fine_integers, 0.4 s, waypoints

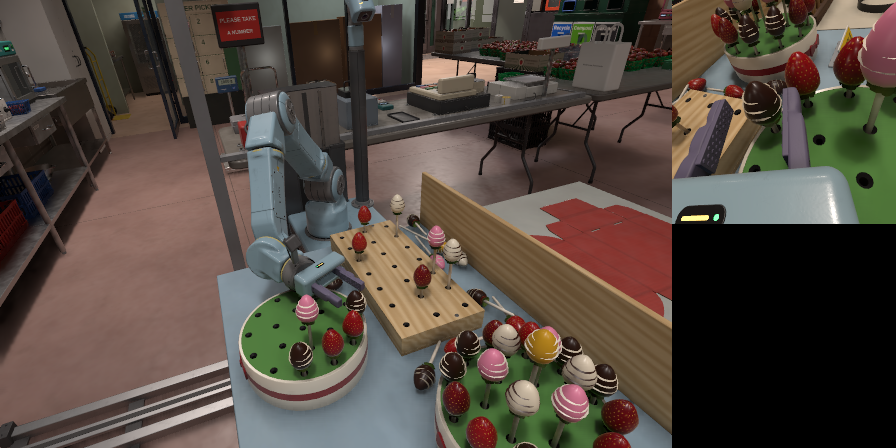R 681 -174 126, 91 42 -4, 42 -91 0, 46. Base. Camera 1153 -314 556, -83 26 -50, 34 94 -7
68090,-17396,12647,-20222,-4400,-19435,4647,0,0,0

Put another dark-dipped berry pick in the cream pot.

64605,-17485,13901,-19035,-8711,-18206,4648,0,5,1
